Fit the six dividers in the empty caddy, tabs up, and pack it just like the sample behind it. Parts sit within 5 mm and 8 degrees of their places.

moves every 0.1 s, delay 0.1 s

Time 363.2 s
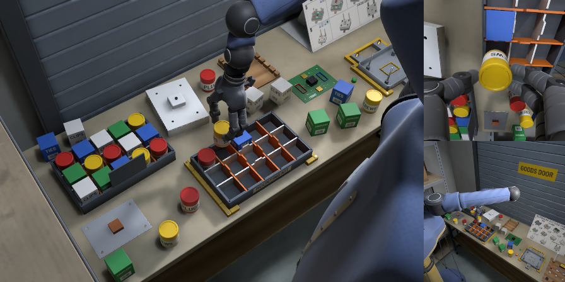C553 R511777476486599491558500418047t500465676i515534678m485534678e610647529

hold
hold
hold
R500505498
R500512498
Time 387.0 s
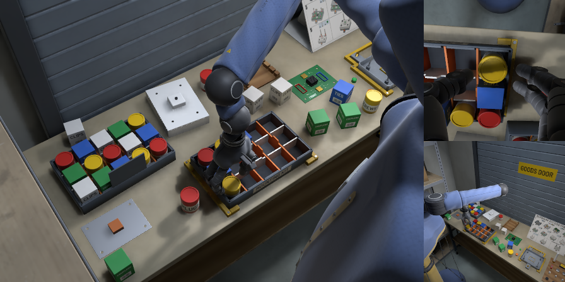C553 R515790440499600501419500442068t500454677i515544678m485544678e566660524

R465484488500500499500t500499500
R458493486
R458503486e465502487
R462511487e469507487
R471514489e477511489
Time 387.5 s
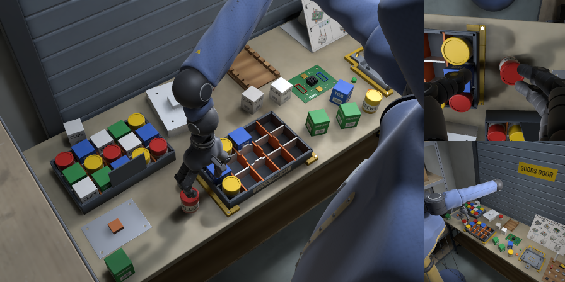C553 R495787434500600501419501442072t500452677i515546678m485546678e548657518

R480514492e485511492
R489511495e493508496
R495507497
hold
hold
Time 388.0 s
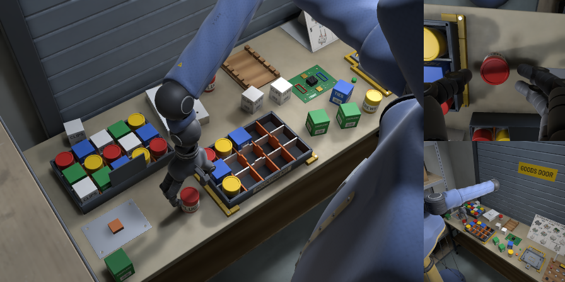C553 R487793431500600500419500442072t500452677i515546678m485546678e539661513

R500499498
hold
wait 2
R501500499t500502500i500499500m500499500
R500502499t500505500i500496500m500496500
R500504500t500502500i500499500m500499500
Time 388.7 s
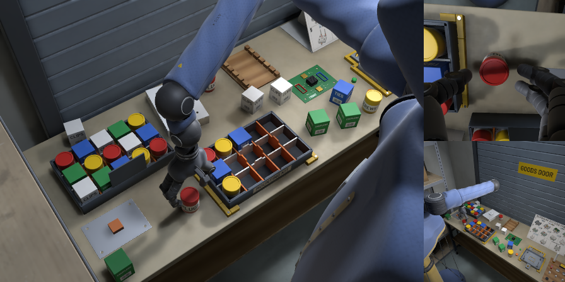C553 R487794431500600500419500442072t500452677i515546678m485546678e539661513

R500504500t500505499i500495499m500495499
R500504499t500501500i500499500m500499500
R500504498m500499500
R501504498t500505500i500495500m500495500
R501504499t500512500i500488500m500488500
